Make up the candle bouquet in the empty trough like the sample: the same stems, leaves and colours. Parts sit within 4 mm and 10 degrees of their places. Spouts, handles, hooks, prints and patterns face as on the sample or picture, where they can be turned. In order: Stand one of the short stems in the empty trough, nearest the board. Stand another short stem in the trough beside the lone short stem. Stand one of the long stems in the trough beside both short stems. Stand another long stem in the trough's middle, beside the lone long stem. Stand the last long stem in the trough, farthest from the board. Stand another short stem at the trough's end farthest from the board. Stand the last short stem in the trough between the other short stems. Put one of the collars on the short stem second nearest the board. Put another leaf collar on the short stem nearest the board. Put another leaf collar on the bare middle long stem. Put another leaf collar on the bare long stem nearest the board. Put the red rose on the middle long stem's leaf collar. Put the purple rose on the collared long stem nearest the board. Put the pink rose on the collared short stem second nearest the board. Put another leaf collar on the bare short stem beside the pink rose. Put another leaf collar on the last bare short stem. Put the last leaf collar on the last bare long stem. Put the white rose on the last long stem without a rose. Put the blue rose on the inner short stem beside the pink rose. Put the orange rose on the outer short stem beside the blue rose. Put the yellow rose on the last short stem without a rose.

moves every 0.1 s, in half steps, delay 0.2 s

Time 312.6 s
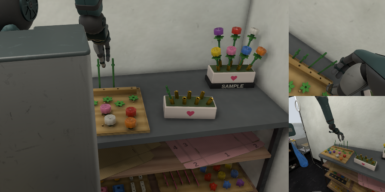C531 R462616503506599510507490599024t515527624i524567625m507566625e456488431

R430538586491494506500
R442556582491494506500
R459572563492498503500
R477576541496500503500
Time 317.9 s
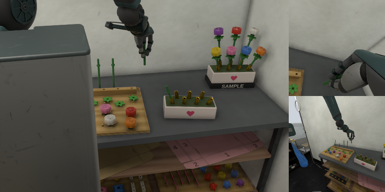C531 R508609496504598518548483586000t515539625i524552626m506555625e478485423

R594550456504520497500
R592556459504520497500
R588558461504518497500
R577556467504516497500
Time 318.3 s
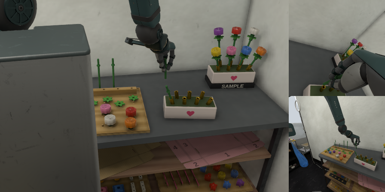C531 R527620488508598520559480578000t515539625i524552626m506555625e489494422

R562550474504512499500
R538538485502508500500t501503499
R517526495
R506514499
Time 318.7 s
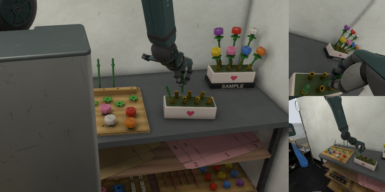C531 R540630483510597521566478572000t515539625i524552626m506555625e497505422

hold
hold
R500498500
hold
hold
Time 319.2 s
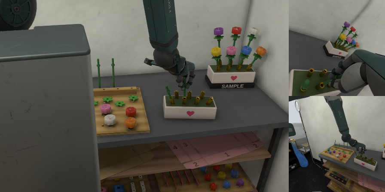C531 R541632483510597521566478572000t515539624i524552626m506555625e497507422

R498502502496496499500
R499504504491494498500
hold
R500504502498498500500
R500508502
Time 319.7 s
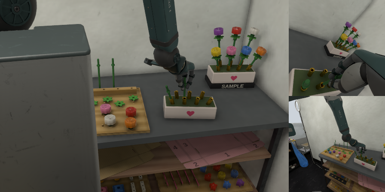C531 R541633483511598518564480574000t515539624i524552626m506555625e497507422

R500510502
R500512502
R500514502
R503520504
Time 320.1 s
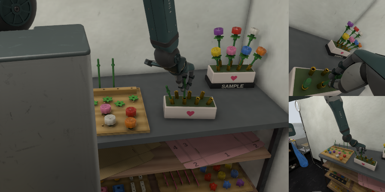C531 R541634484511598517564480574000t515539624i524552626m506555625e497509422

R503524506
R503524506
R501518504
R500510502
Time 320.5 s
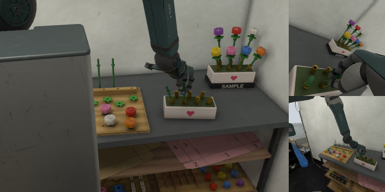C531 R541639484510598517564480575000t515539624i524552626m506555625e498513423

hold
hold
hold
Rt500501500m500499500
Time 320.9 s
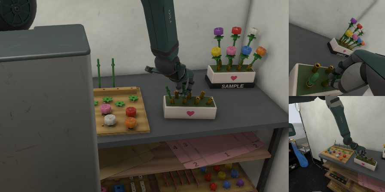C531 R541641485510598517564480575000t515539624i524552626m506555625e498515423

R500500500t500501500i500499500m500499500
Rt500498500i500502500m500502500
Rt500496500i500505500m500505500
Rt500489500i500514500m500512500
R500498500t500489500i500515499m500513500
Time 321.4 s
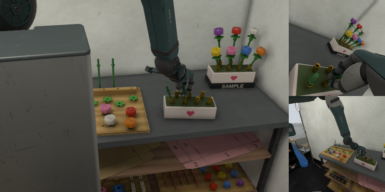C531 R541641485510598517564480575002t515538625i524553626m506556625e498515423

R497480496m500507500
R496458491i500505500
R494438487
R487432486t500501500i500498500m500499500
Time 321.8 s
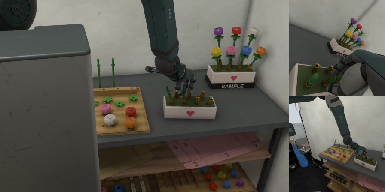C531 R541638484511598517564480574026t515527625i524567625m506568625e497510423

R469444496498496500500t500501500i500498500
R444462506496490501500
R418474519496484501500
R401478524496482503500
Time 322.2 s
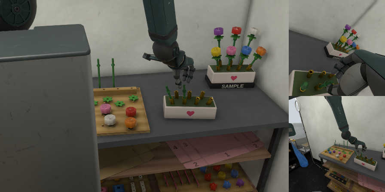C531 R536626483510598517562480576025t515527625i524567625m506567625e493499421

R391482528496480503500
R389486528494478503500
R388488531494476503500
R386488533494476503500
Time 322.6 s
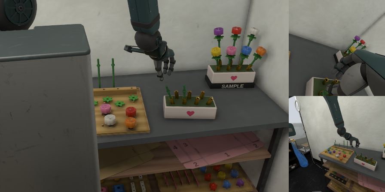C531 R516622487507598516552483584024t515527625i524567625m506567625e483492425

R386488533494476503500
R386490531494476503500
R388490531494476501500
R388492533492476501500
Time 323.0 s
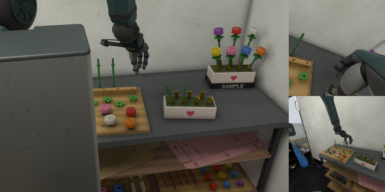C531 R494619494503599512537487592024t515527625i524567625m506567625e471489428

R386492533492476501500
R384492533494476501500
R386494531494478501500
R386496531494478501500
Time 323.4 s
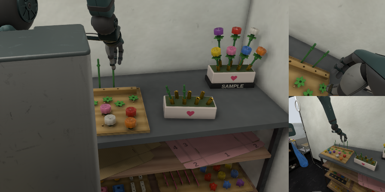C531 R471618500501600507521492598024t515527625i524567625m506567625e459488431

R386496531494478501500
R386496531496478501500
R385500529496478501500
R387502529496478499500
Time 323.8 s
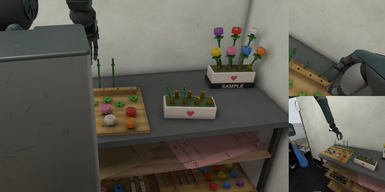C531 R448617507500600503505497600024t515527625i524567625m506567625e448489433

R397506527496480499500
R415512522498486500500
R446516514498492500500
R473518507500496500500
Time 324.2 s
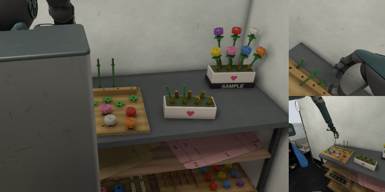C531 R427618513501600500490500599024t515527625i524567625m506567625e437493434

R490512502
hold
hold
hold
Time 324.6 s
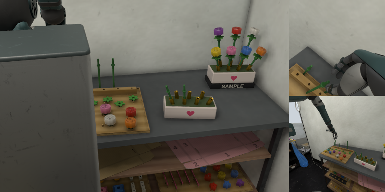C531 R422620514500600500487500599024t515527625i524567625m506567625e436496435

R500518500
R500540500
R500560500
R500566500
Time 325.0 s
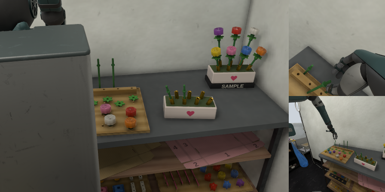C531 R422624514500600500487500599024t515527625i524567625m506567625e435499437

R500556500
R500538500t500505500i500495500m501496500
R500520500
Rt500505500i500495500m500495500
